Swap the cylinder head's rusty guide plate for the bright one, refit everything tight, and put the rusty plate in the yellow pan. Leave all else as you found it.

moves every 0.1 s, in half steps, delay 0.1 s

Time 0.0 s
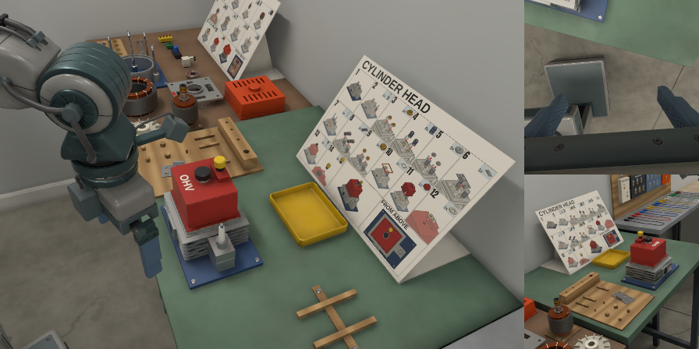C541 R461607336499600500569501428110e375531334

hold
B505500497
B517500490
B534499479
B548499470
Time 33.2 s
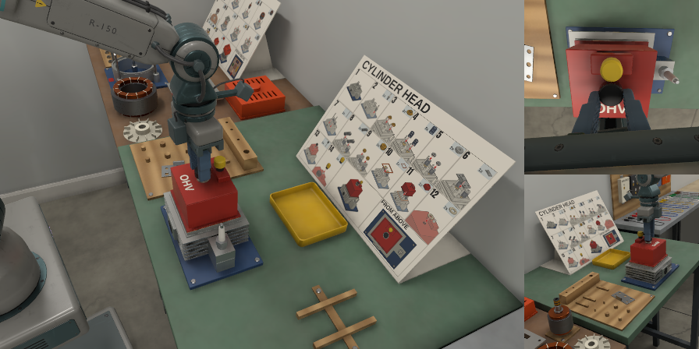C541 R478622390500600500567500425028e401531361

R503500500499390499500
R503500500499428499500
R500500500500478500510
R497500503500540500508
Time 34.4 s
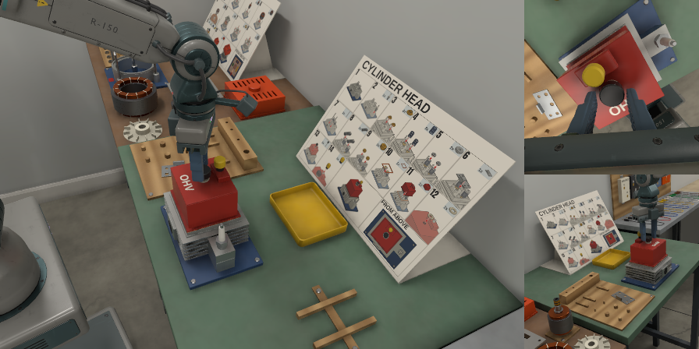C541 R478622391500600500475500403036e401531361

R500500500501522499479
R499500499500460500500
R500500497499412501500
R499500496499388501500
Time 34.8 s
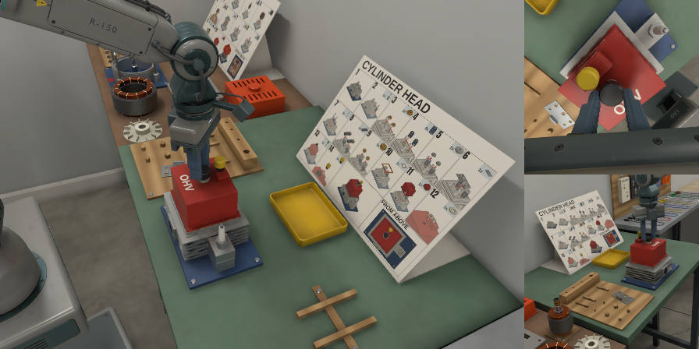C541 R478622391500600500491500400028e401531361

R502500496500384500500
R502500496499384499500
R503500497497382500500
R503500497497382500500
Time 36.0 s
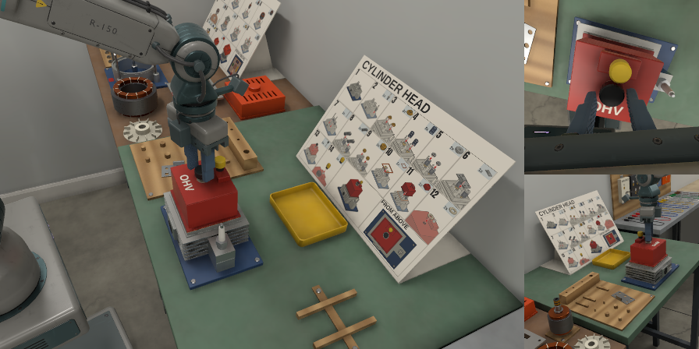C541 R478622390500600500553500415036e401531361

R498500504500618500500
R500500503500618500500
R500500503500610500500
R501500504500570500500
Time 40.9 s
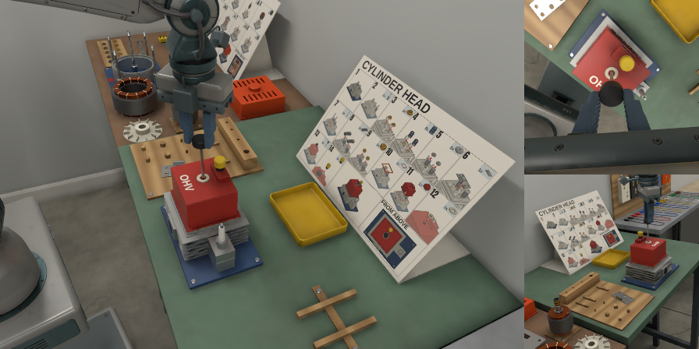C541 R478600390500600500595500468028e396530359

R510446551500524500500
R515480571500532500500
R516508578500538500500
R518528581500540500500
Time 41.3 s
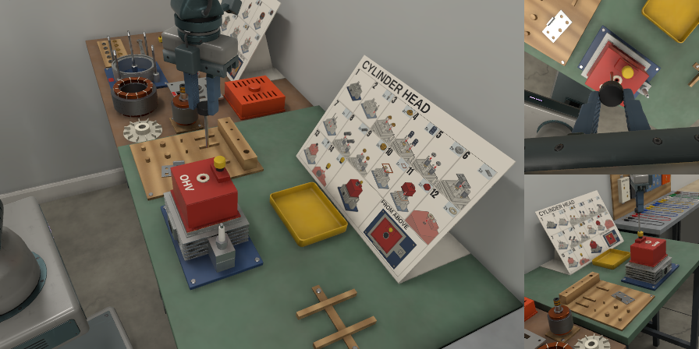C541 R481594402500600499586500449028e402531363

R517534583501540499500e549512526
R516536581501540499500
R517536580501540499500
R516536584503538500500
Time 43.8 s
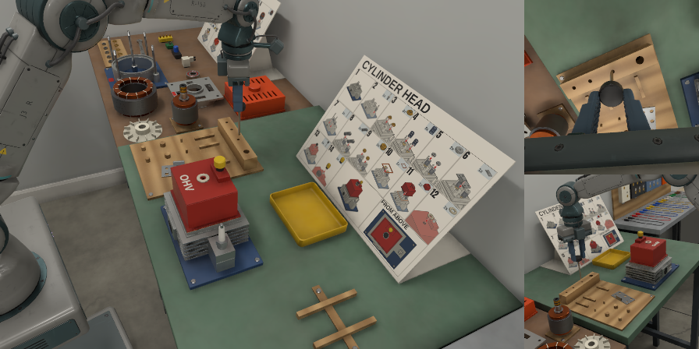C541 R492629459500600500510500400028e432552396

R499510499
R499512499
R499512499
R499510499
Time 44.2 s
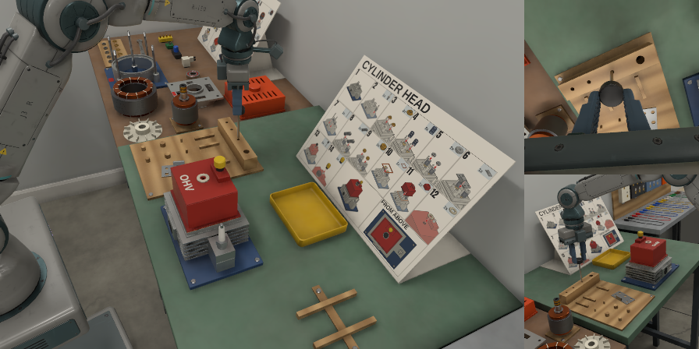C541 R492631458500600500509500400028e432552396

R500510500
R500512500
R500512500
R500510500
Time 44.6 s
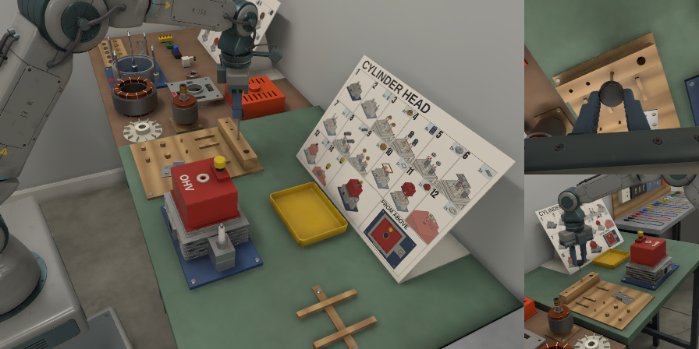C541 R492633458500600500509500400028e433552396

R500510500
R500512500
R500512500
R500512500
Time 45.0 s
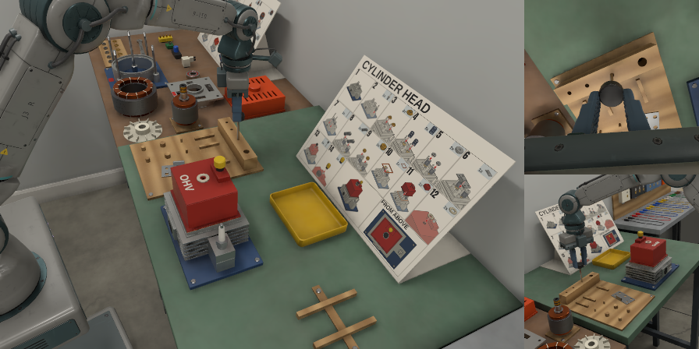C541 R492636458500600500509500400028e433553397

R500510500
R500512500
R500510500
R500512500
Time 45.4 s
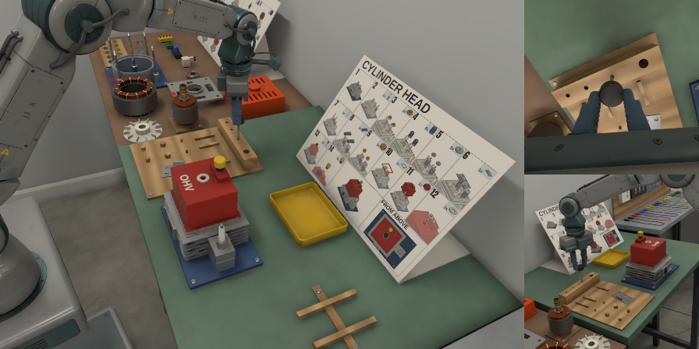C541 R492638458500600500509500400028e434553397

R500510500
R500512500
R500510500
R500510500
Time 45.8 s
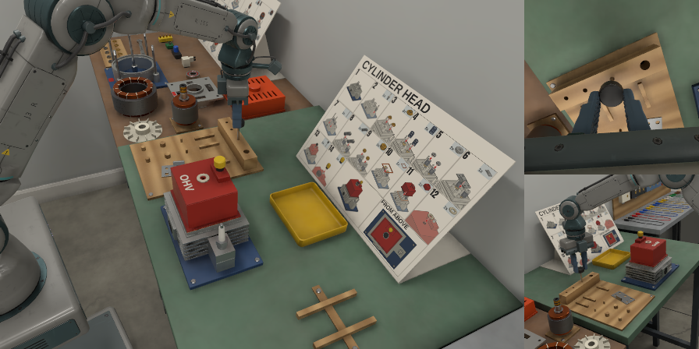C541 R492640458500600500509500400028e434554397

R500510500
R500500500
hold
hold
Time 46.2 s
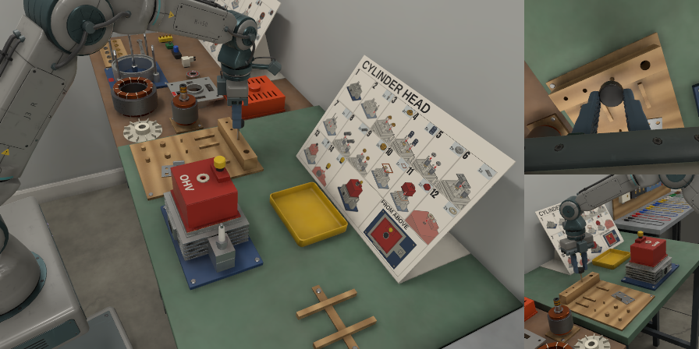C541 R492640458500600500509500400028e434554397

hold
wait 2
R500500500500500500516
hold
hold
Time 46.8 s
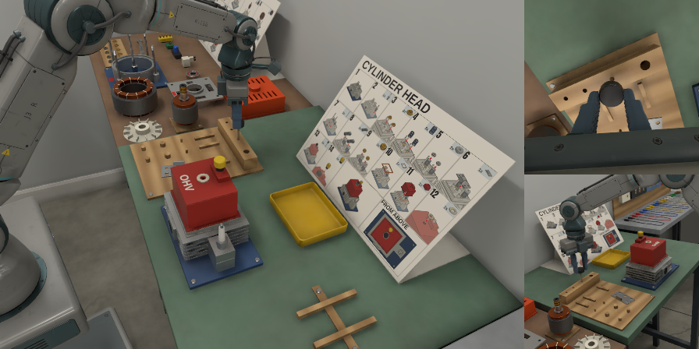C541 R492640458500600500509500400044e434554397

hold
hold
R499484499
R499466499500500500540
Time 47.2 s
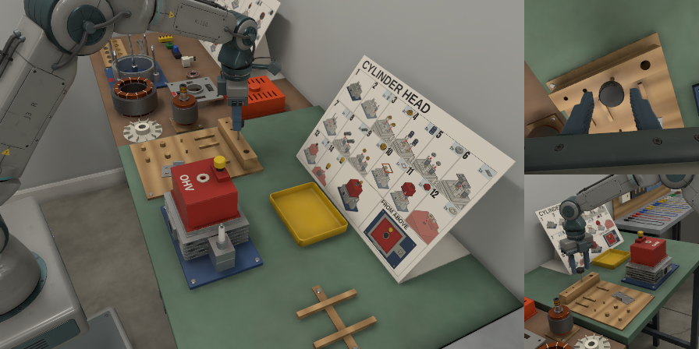C541 R492640458500600500509500400044e434553397

R498446486500506500540
R494440467500516500540
R491444446500528500526
R487458433500534500500
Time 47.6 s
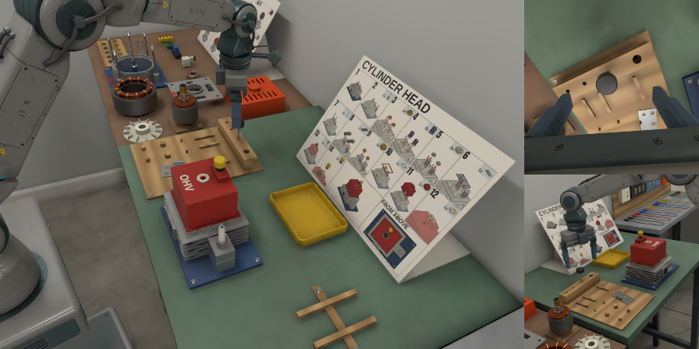C541 R491629454500600500502500400110e429548392

R484470427499538501500
R484472424500540500500
R487470425500540500500
R487470425500540500500
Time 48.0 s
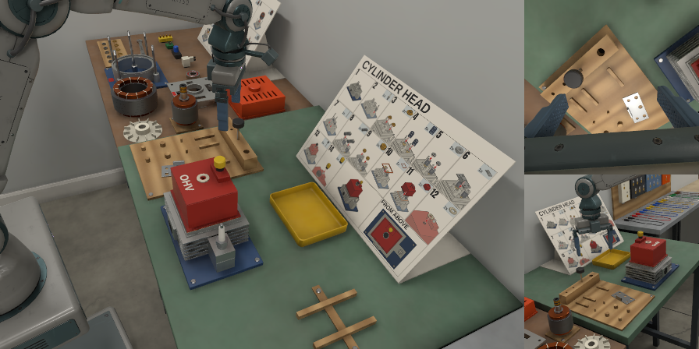C541 R488623439500600500475500403110e421541383

R486472426499540501500
R484472424500538500500
R486472426500538500500
R487474425500540500500
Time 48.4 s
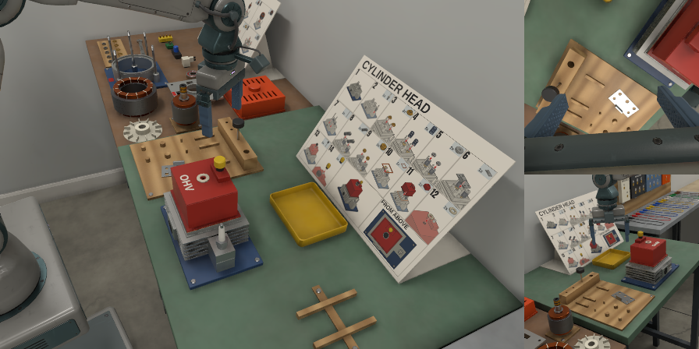C541 R485617424500600500449501414110e413535375

R486480426499540501500
R484486424499540501500
R486490426500538500500
R487492425500538500500
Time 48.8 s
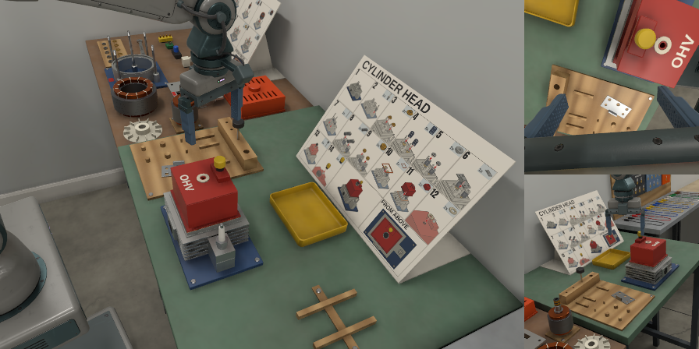C541 R482613409500600500427500432110e406532367

R487496425500538500500
R486502426500538500500
R489534442500530500500
R493572463499520501500
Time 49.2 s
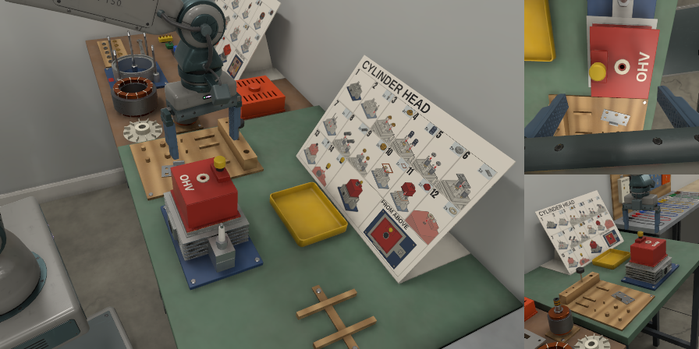C541 R479613394501600500412501453110e400531362

R498590486499510501500
R499582496
R499560499
R500544500
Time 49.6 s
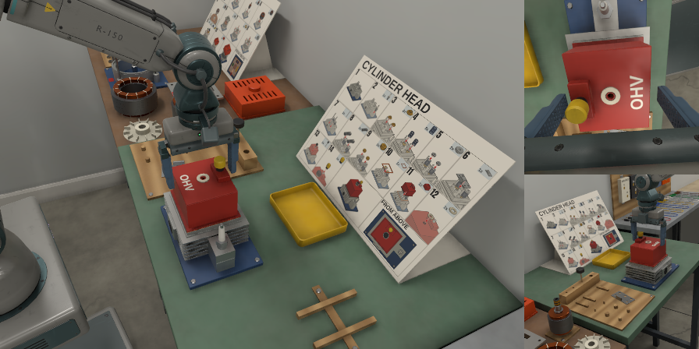C541 R478629391500600500409500459110e404532364

R501524501
R500510500
hold
R500500500500500500474
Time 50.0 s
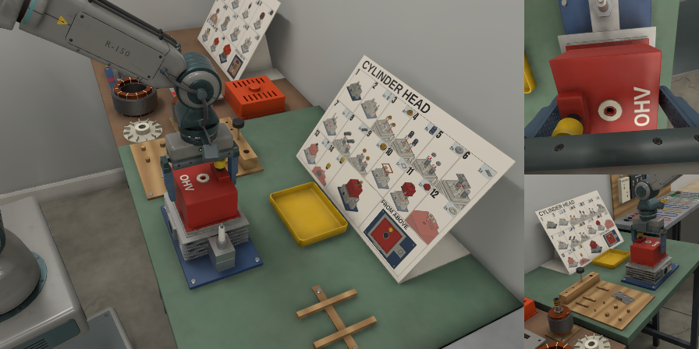C541 R478634391500600500409500459110e406532365

hold
hold
hold
hold
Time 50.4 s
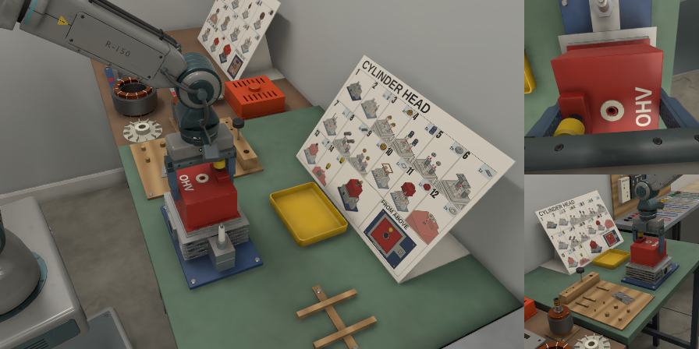C541 R478634391500600500409500459098e406532365

hold
R499482499
R499462499
R499440499
R501430499
R506422489
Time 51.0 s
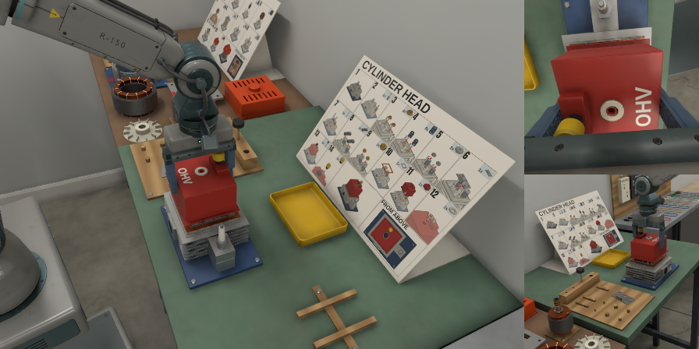C541 R478626391500600500409500459098e402531363

R514426471
R526452440
R538482412
R545502398
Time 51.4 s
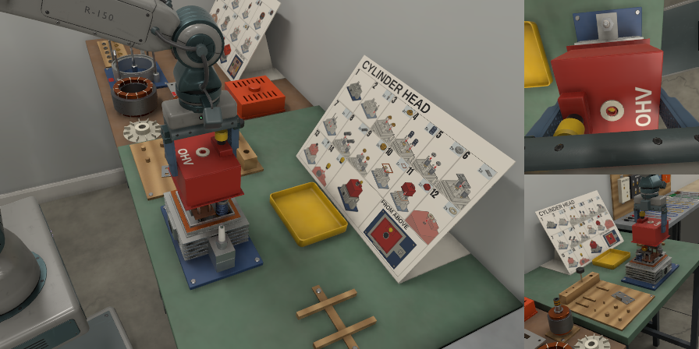C541 R482614383500600500409500459098e401531360

R545508395
R546512397
R546516397
R543524400
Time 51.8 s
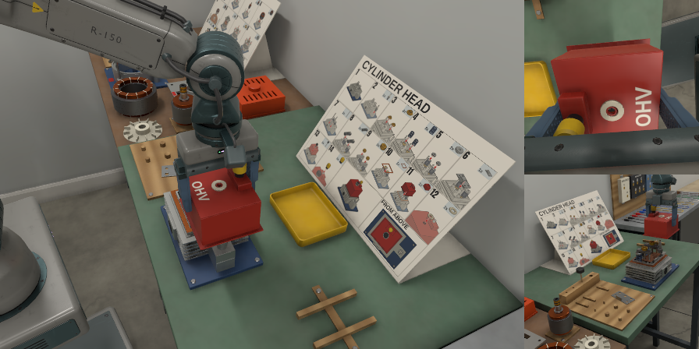C541 R491616362500600500409500459098e408532360

R540536405
R531562430
R520586457
R508602485
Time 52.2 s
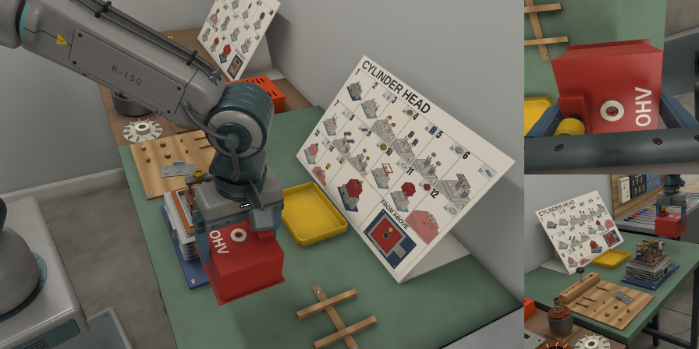C541 R499627345500600500409500459098e419536360

R502606496
R499596501
R499578501
R499554501
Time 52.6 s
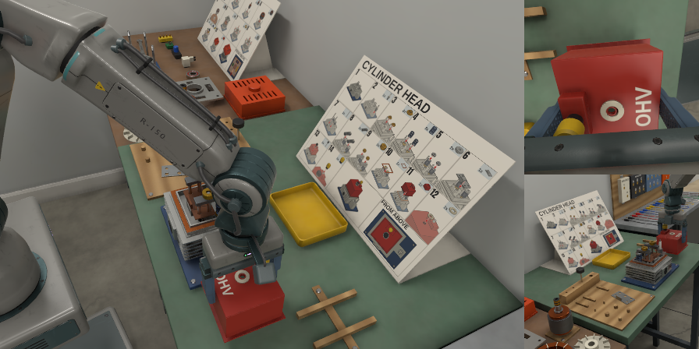C541 R499647343500600500409500459098e429540361

R499534501
R499516501
hold
hold
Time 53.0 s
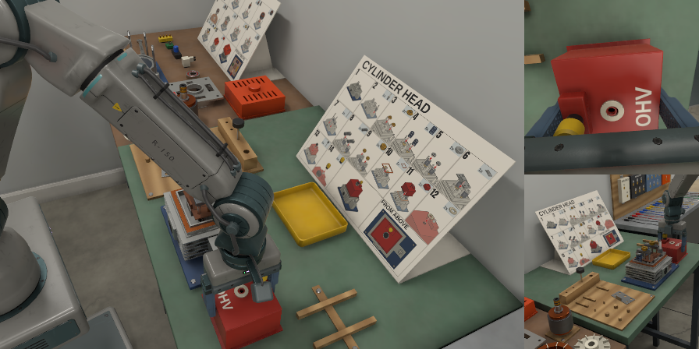C541 R499654344500600500409500459098e432541361

R500500500500500500512
hold
hold
hold
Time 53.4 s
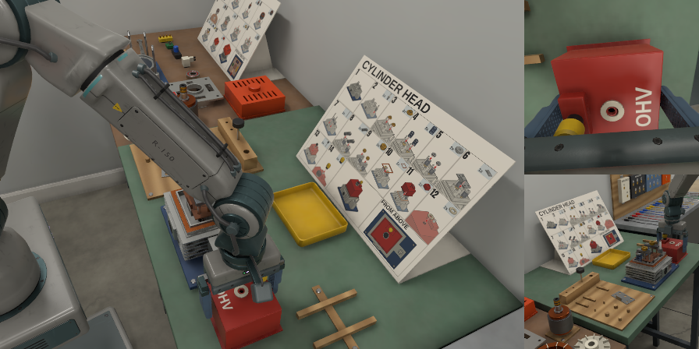C541 R499654344500600500409500459110e432541361

R500498500
R500482500
R500460500
R500432500
R497414503
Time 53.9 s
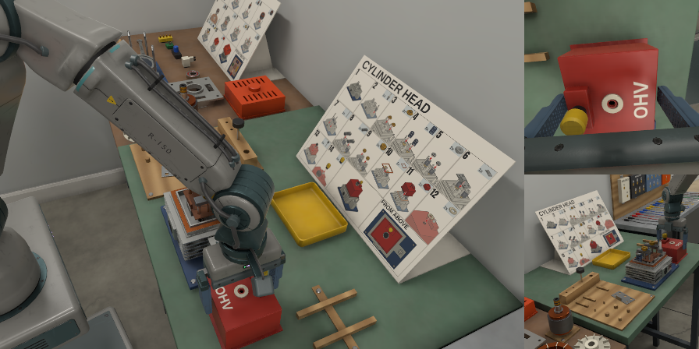C541 R499647344500600500409500459110e428539361

R491406519500504500500
R480412543500510500460
R469434570500518500460
R460458589500524500460
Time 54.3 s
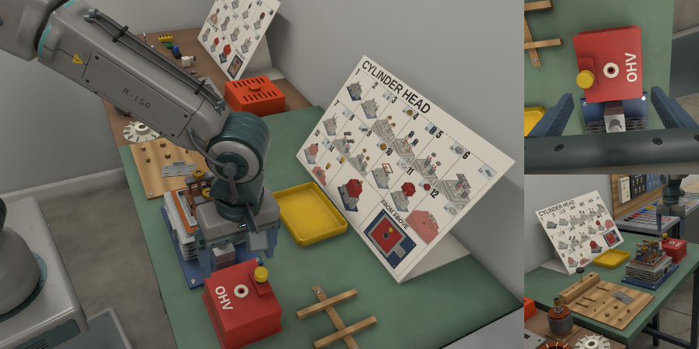C541 R496629351500600500406500465070e416534361

R455474602501526501463
R457474603501526501500
R455474602501526501500
R455474602500526500500
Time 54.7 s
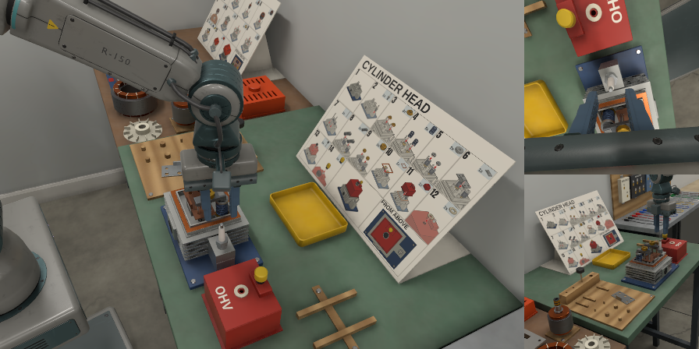C541 R487624372500600500401500483033e406532362

R455474602500526500500
R456476599500526500500
R459482591501524501500
R466494575501520501500
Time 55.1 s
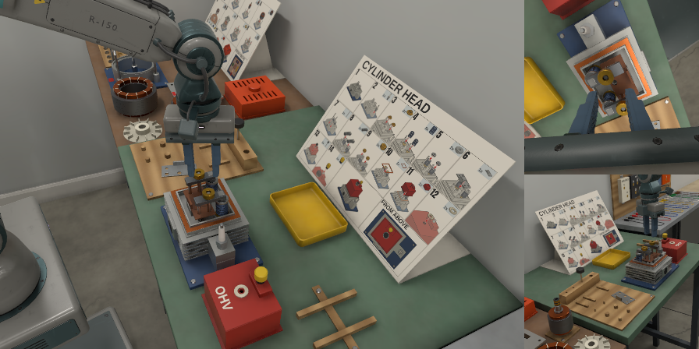C541 R478619392500600499400500500033e400531362

R480510546501514501500
R492524518
R500520503
hold
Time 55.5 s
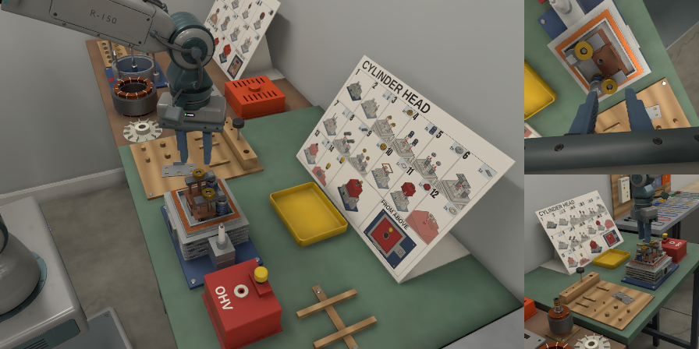C541 R475622398499600500400499507033e401531364

hold
hold
R501518499
R503536497
R503544497
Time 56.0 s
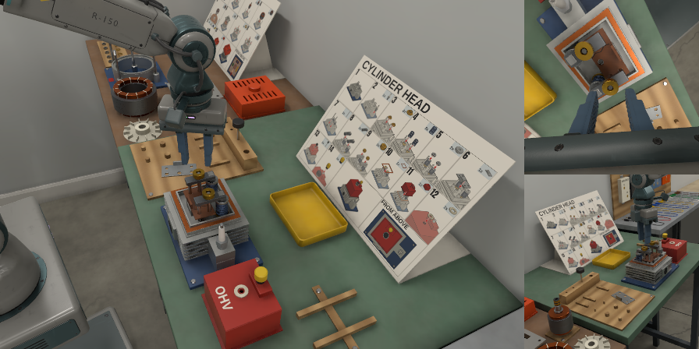C541 R475624398499600500400499507033e402531365

R501536499
R500520500
R500508500
hold
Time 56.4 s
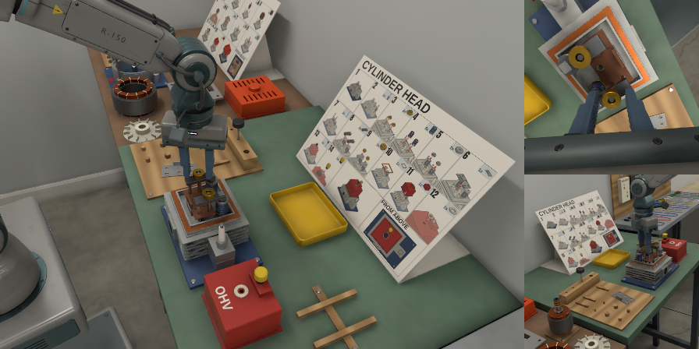C541 R476630397499600500400499507033e404532366

R499500501501500499476
hold
hold
hold
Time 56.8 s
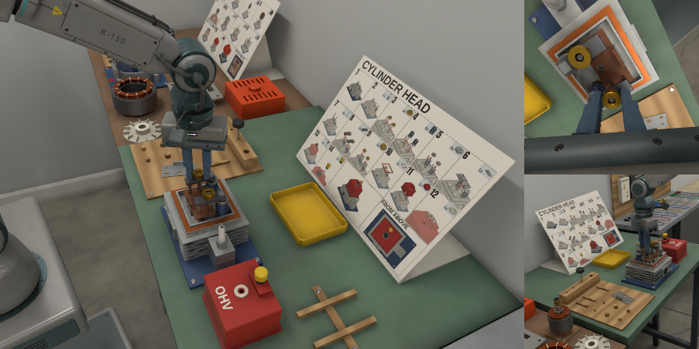C541 R476631397500600500400500507022e404532366

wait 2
R500498500499454499500
R500498500499408499500
R500498500499384499500
R500498500499382499500
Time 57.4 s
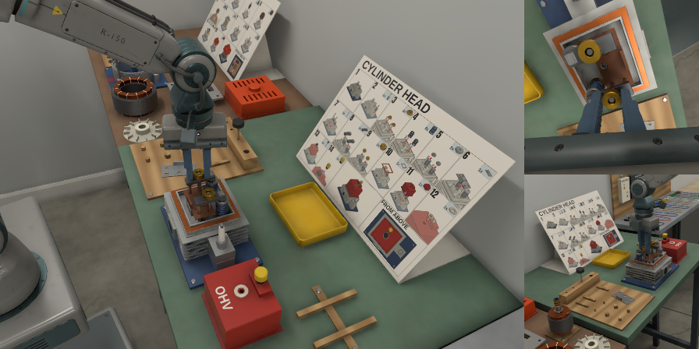C541 R476631397500600500406500467022e404532366

R500498500499382499500
R500498500500382500500
R499498501500382500500
R497498500499382499500
